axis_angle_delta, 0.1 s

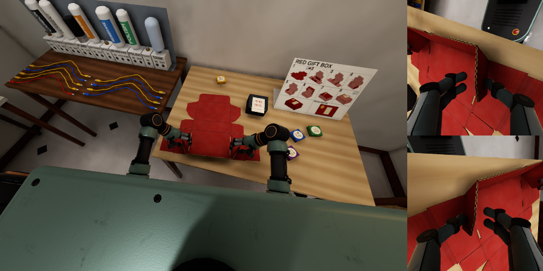R 406 -132 63, 1 50 -87, 22 84 49, 31, tips 0 -25 146, 12 23 147, -12 23 147. L 406 141 63, 0 -50 -87, -22 84 -49, 32, tips 0 26 145, 12 -22 146, -12 -23 147. Base. Camera 117 8 738, 46 5 -89, 12 -99 0

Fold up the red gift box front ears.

right position: -0.1 -0.6 2.8; rotation: 0.04 0.60 -0.80 4.4; gripper: 3.0; thumb: 0.0 0.1 0.0; index: 0.0 0.1 0.0; middle: 0.0 0.1 0.0
left position: -0.1 0.7 2.8; rotation: 0.05 0.60 0.80 4.4; gripper: 3.0; thumb: 0.0 -0.2 0.1; index: 0.0 0.0 0.0; middle: 0.0 0.0 0.0
base: 0.0 0.0 0.0
